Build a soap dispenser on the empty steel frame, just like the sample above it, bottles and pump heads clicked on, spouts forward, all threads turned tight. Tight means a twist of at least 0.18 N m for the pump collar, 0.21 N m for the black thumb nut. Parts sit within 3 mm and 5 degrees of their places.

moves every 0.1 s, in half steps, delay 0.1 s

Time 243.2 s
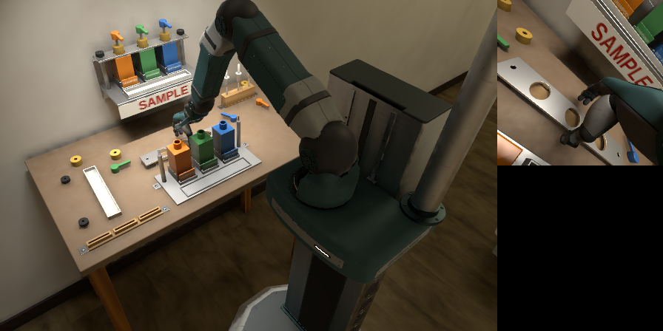C543 R448711512500600500439500579074t515502624i521591626m504591625e496583454

R500518500i500496500m500495500
R500512500t500505500i500496500m500495500
Rt500505500i500496500m500495500
Rt500505500i500496500m500495500
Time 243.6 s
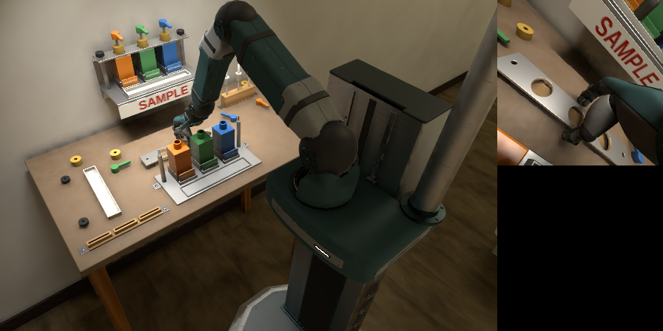C543 R448714512500600500439500579063t515508624i521587626m504586625e495586455

Rt500504500i500496500m500495500
Rt500504500i500496500m500495500
Rt500504500i500496500m500495500
Rt500504500i500495500m500498500
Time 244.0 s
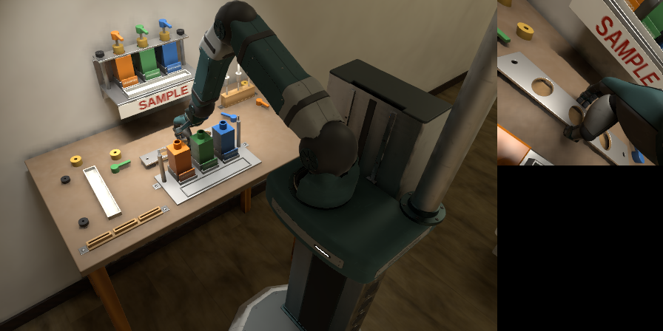C543 R448714512500600500439500579052t515513624i521582626m504579625e495586455

Rt500499500i500495500m500500499
Ri500495500
Rt501511499i500493499m500495499
Rt502526495i500487497m500491498
